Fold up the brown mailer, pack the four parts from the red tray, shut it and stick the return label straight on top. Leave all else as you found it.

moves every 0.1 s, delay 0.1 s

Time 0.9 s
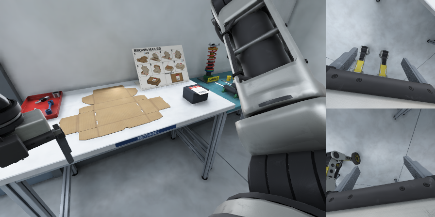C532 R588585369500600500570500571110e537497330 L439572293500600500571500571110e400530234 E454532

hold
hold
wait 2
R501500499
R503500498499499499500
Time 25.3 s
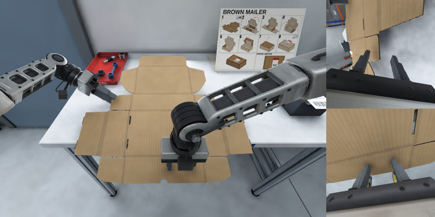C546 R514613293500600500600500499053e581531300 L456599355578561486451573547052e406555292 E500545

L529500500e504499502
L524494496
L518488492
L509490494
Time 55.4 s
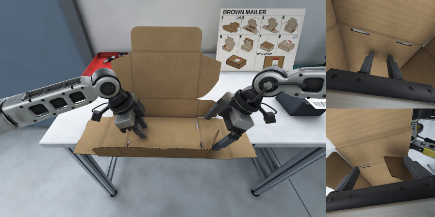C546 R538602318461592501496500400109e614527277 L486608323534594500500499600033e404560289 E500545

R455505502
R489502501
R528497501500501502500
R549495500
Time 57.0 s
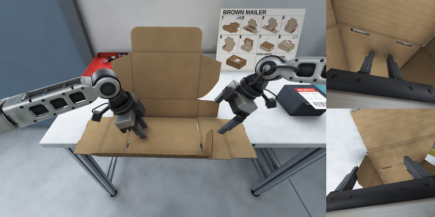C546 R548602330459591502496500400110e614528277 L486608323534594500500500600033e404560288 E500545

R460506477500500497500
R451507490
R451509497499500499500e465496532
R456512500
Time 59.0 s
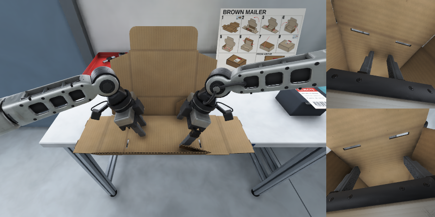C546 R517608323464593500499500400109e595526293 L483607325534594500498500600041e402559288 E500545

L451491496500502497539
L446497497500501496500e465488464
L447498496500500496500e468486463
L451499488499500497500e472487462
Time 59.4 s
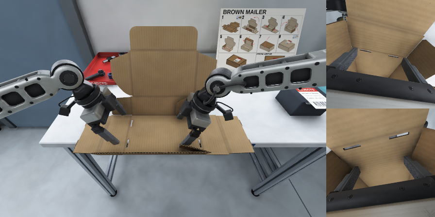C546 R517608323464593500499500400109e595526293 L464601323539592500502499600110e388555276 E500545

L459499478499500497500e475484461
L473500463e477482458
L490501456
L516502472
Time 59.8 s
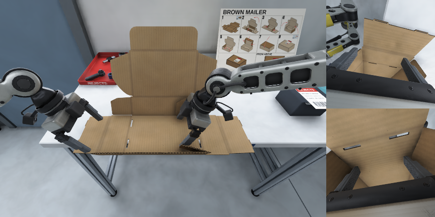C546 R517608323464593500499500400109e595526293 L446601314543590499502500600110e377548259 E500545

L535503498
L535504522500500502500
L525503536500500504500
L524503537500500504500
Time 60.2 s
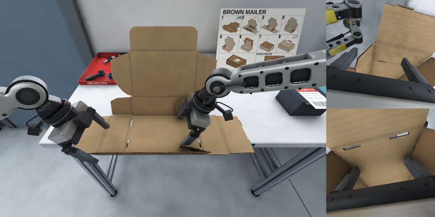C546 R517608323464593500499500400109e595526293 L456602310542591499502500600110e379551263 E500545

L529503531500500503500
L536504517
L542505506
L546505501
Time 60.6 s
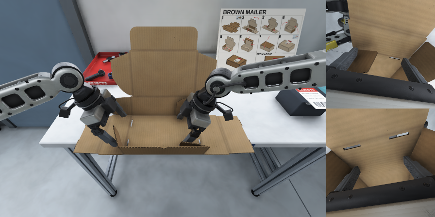C546 R517608323464593500499500400109e595526293 L469603322537593498503501600110e391556279 E500545

L541504501
L508501500e503499503
L471497502500499498500e479492484
L452495503e468489473
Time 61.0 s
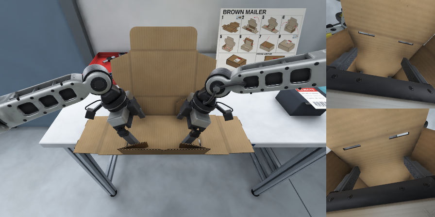C546 R517608323464593500499500400109e595526293 L482604322537593499503500600110e399559286 E500545

L450496502500500497500
L452495502
L452495504500500498500
L458496512
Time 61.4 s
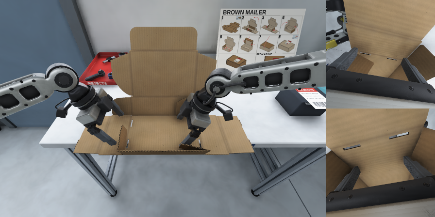C546 R517608323464593500499500400109e595527293 L461602324541591499502500600110e387555274 E500545

L465498522500500499500
L478498534
L492500539
L516502525
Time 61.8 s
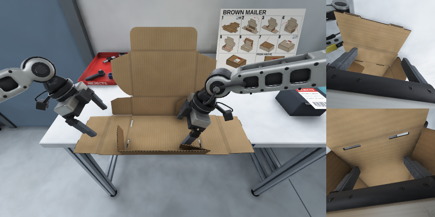C546 R517608323464593500499500400109e595527293 L447601333543591499502500600110e385553272 E500545

L535504502
L536504478500500502500e502500503
L526503465500500504500e494498494
L526504465500500504500
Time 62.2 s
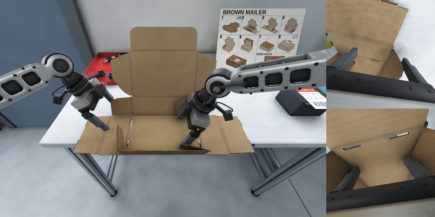C546 R517608323464593500499500400109e595527293 L457602335541591499502500600110e390555278 E500545

L533506474500500503500
L540507486500500502500
L545508494
L547508498499501501500
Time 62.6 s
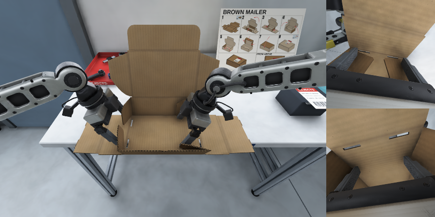C546 R517608323464593500499500400109e595526293 L470603324537593500501499600110e392556280 E500545

L544507499
L528505500
L510503501
hold
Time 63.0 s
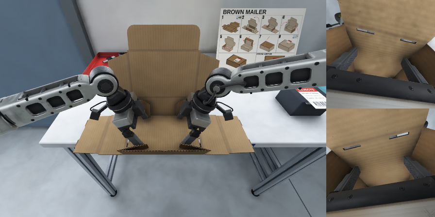C546 R517608323464593500499500400109e595526293 L486606322535593499502500600110e403560288 E500545

L500501501
L500502500
L497501500
L481495500500500502500
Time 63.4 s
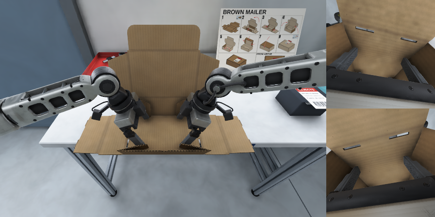C546 R517608323464593500499500400109e595526293 L487606323536593499502500600110e404561288 E500545

L464488501500500503500e478485488
L457482501500500505500
L461477501500500507500
L475467500500500511500
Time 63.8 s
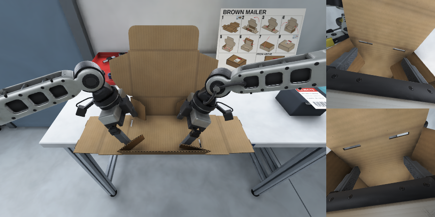C546 R517608323464593500499500400109e596527293 L474602323532595499502500600110e396556284 E500545

L491458501500500515500
L507457501500500516500
L515462500500500515500
L512477500500500510500
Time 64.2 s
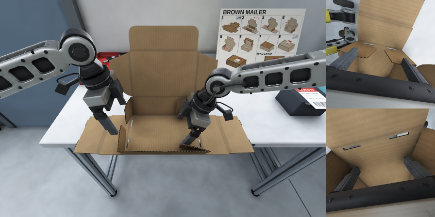C546 R517608323464593500499500400109e595527293 L469586323514599500502500600110e399547290 E500545

hold
hold
hold
hold
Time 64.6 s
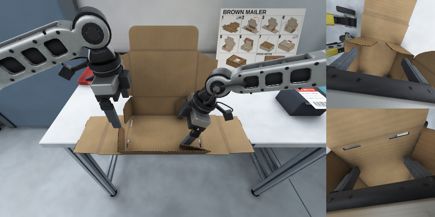C546 R517608323464593500499500400109e595527293 L472580323505600500502500600110e405543294 E500545

hold
L497512500499498500500
L495522501499497500500
L496523501
L498516500
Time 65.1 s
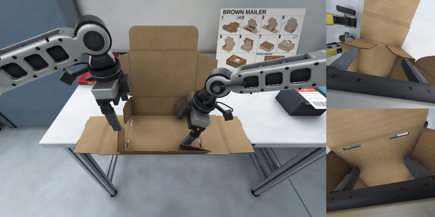C546 R517608323464593500499500400109e595527293 L471585323505600500500500600110e404545293 E500545

L500509500
hold
hold
hold
R500503500500500500490 L500513502506498500460e495502496
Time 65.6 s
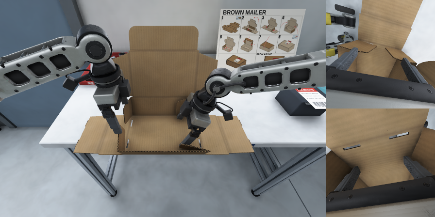C546 R517608323464593501499500400109e595527293 L470588323505600500499500600109e404547293 E500545

R503501500500500500490 L500518504512496500460
R517493498499500501490 L500518502509497501460
R534485498500500502490 L500512500504499501469
R547484499501500503490
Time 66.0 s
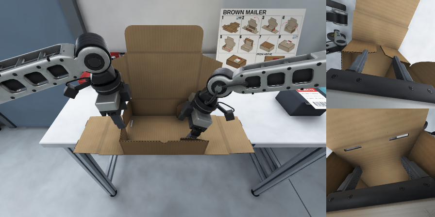C546 R520607323464593500499500400097e598526291 L471590325505599511496489599061e402547292 E500545

R552489499500499504490e539501464
R554491498501497505482
R554491496504493507500 L500507501
R553493490507489508500
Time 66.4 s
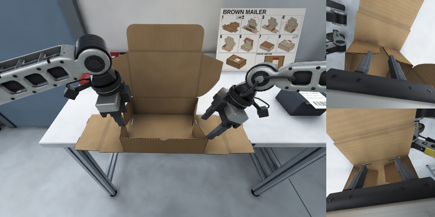C546 R541601322458591501500501400069e615527276 L471590324505599511496489599041e402547292 E500545

R550497484509487508500 L499508501
R545506477513484506500
R541513471517482505500
R540516467519482505500
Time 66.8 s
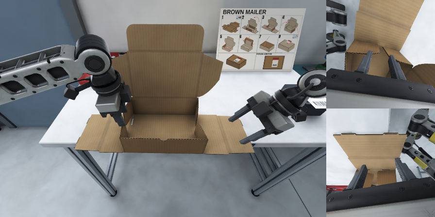C546 R562600314448585505518517403069e627533253 L470591324505599511496489599041e402547292 E500545

R539517467519482505500
R537521469518483504500 L499509501
R532526473516485504500
R520538485510490502500
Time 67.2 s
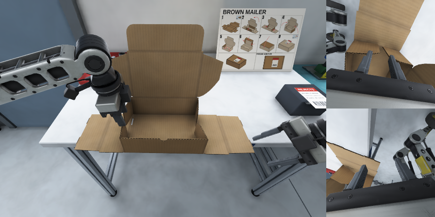C546 R578607300439578513538544419069e630537229 L470591325505599512496489599041e402547292 E500545

R506546498
R491532504 L500510501
R481511504
R477500503500500500500
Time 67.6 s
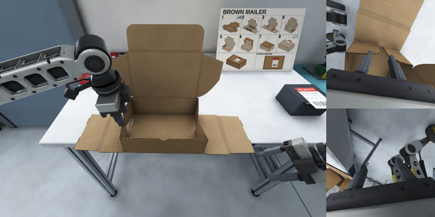C546 R582622297436576515544551427069e630538232 L470591324505599511496489599041e402547291 E500545

R478499503
R486499502
hold
hold
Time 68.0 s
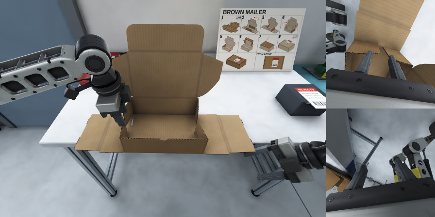C546 R574622298437576515544552427069e630538236 L470591324505599511496489599041e402547292 E500545

hold
L501498501497502500500
L503485502494504500500
L505473503493506500500
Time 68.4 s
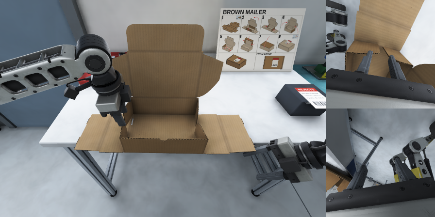C546 R574622298436576515544551427069e630538235 L471590324505599509497491600041e402547292 E500545

R500500500 L505470501494506500500
L503481501496504500500
hold
L500500500
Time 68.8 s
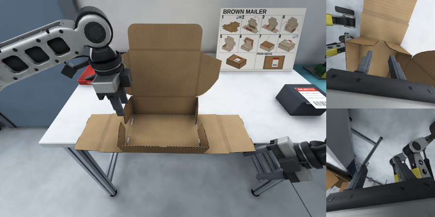C546 R573622298436576515544551427069e630538235 L472580325505600500504500600041e406543295 E500545

hold
hold
hold
L496511500500498500540
L492520500499497500540
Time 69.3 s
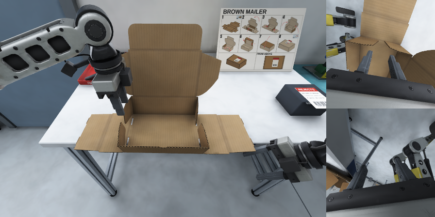C546 R574622298436576515544551427069e630538235 L472580325505600500504500600041e406543295 E500545

L494516500499498500540
L498506500500499500529
L500500500
hold
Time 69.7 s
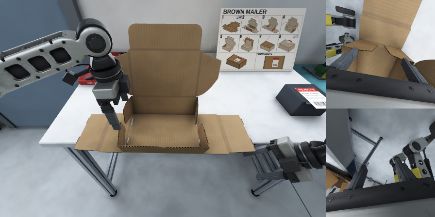C546 R574622298436576515544551427069e630538235 L470586325505600499501501600110e404545293 E500545

hold
hold
L500504500
L500508500
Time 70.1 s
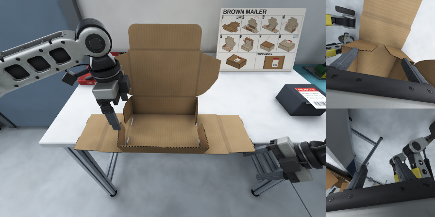C546 R574622298436576515544551427069e630538235 L470586325505600499501501600110e404545293 E500545

L500511500e499501499
L500510500
L500508499
hold
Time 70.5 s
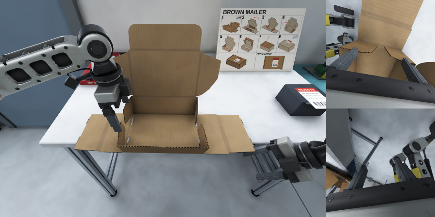C546 R573622298436576515544552427069e630538236 L470588325505600500501500600109e404546293 E500545

hold
L500511500500499500460
L500515501502498500460
L500516501501499500460
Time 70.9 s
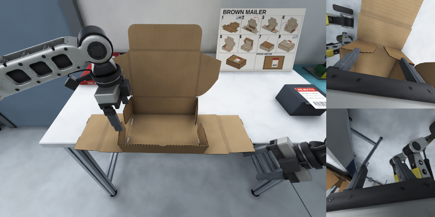C546 R573622298436576515544551427069e630538236 L470589325505600501500499600085e404546293 E500545

L500511501500499500488
hold
L499509502
hold
